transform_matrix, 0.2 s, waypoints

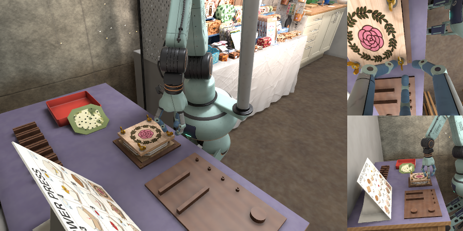R 253 162 81, 0 0 -100, -81 58 0, 36, tips 0 -27 147, 22 13 147, -22 13 147. Base. Camera 690 650 560, -56 -62 -54, -75 66 1
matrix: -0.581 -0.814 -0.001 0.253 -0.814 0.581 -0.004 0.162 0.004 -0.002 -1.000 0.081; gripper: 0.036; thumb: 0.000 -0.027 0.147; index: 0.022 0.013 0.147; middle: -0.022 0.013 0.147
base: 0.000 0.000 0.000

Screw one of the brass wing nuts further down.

matrix: -0.486 -0.874 0.000 0.261 -0.874 0.486 -0.004 0.161 0.003 -0.002 -1.000 0.088; gripper: 0.024; thumb: 0.000 -0.020 0.147; index: 0.017 0.009 0.146; middle: -0.018 0.010 0.147
